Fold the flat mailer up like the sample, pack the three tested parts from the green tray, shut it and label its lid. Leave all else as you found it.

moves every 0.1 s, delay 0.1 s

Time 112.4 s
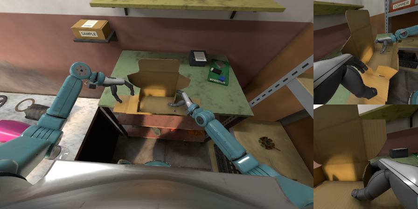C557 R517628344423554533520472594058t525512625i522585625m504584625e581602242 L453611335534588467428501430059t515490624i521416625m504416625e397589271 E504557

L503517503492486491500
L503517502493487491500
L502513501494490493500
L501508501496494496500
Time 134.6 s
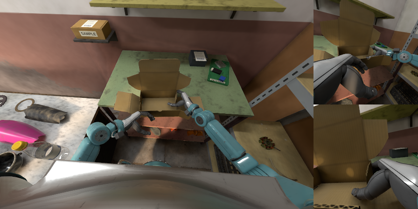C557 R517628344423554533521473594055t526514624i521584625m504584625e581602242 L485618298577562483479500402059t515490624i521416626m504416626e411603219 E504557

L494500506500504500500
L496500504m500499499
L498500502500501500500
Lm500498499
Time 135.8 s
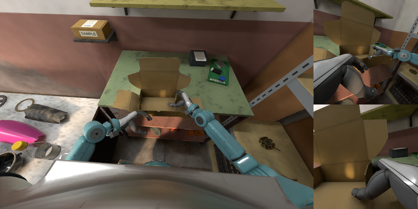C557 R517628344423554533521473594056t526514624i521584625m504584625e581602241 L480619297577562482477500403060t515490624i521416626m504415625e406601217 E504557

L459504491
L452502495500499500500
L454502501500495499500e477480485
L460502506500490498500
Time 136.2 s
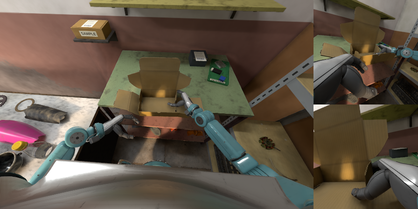C557 R517628344423554533521473594056t526513624i521584625m504584625e581602241 L464620294577562483479500402060t515490624i521416626m504416625e395593213 E504557

L467502510500486497500
L472502513500483496500
L476502514500482496500
L478502513499483496500
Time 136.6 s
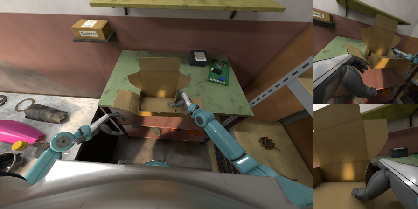C557 R517628344423554533521473594056t526513624i521584625m504584625e581602241 L450620299582557500500501400060t515490624i521416626m504416625e394589206 E504557

L484501509499488497500
L492501505500493499500
hold
hold
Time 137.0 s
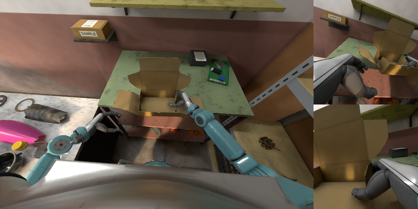C557 R517628344423554533521473594056t526513624i521584625m504584625e581602241 L445621303583555513515500401060t515490624i521416626m504416625e398590202 E504557

L500500500
hold
Le503502500
Le514507498
Le525512498
Le530513499
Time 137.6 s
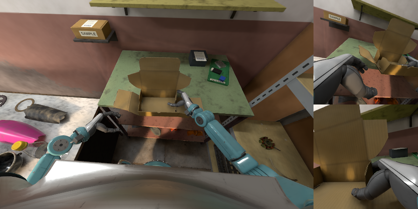C557 R517628344423554533521473594056t526513624i521584625m504584625e581602241 L445621303583555513515500401060t515490624i521416626m504416625e404593201 E504557

Le531513500
Le524510501
hold
hold
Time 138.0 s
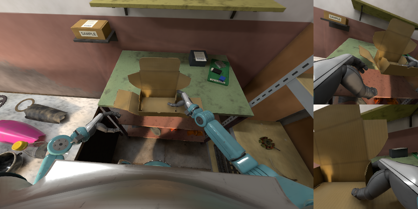C557 R517628344423554533521473594056t526513624i521584625m504584625e580602241 L445621303583555513516500401060t515490624i521416626m504416625e413597201 E504557

L500501503501500499500
L500502508502499498500e494500504
L499503518505497496500e492502510
L498504526508497495500e497507516
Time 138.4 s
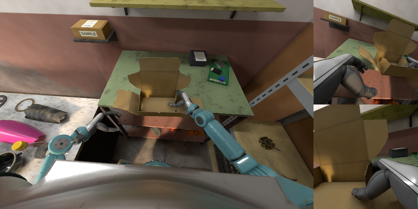C557 R517628344423554533521473594056t526513624i521584625m504584625e580602241 L445621304583553514516501401060t515490624i521416626m504416625e412597202 E504557

L498502527510501498500
L497498525510505502500
L497494521510510505500
L498491517510513507500
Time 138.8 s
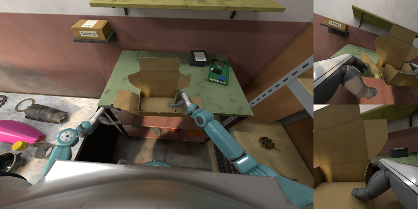C557 R517628344423554533521473594056t526513624i521584625m504584625e581602241 L444621315585549520515514402060t515490624i521416626m504416625e410600211 E504557

L500489514509514508500
L502489511509514508500
L503488509510514508500
L504488509510513509500
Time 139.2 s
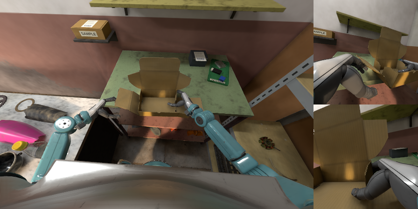C557 R517628344423554533521473594056t526513624i521584625m504584625e581602241 L444617321582557509490530405060t515490624i521416626m504416625e402600225 E504557

L504488509509513509500
L504489509509514508500
L506490509509514508500
L507490509510514508500
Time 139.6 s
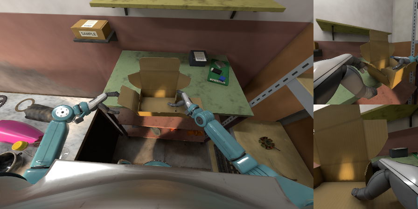C557 R517628344423554533521473594056t526513624i521584625m504584625e581602241 L445613324576565503470539413060t515490624i521416626m504416625e398599233 E504557

L508491509510514508500
L508491508509514508500i499501499
L509491508509514509500
L510492508510514508500
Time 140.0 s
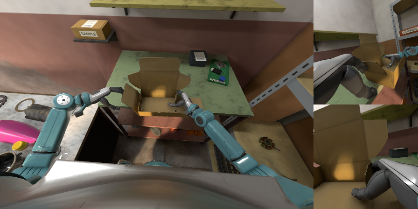C557 R517628344423554533521473594056t526513624i521584625m504584625e581602241 L448609328568574497448545428059t515490624i521417626m504416625e395597244 E504557

L511493508510514508500i500499500
L512494508509514508500
L512495507509513508500i501498500
L511496506508512507500
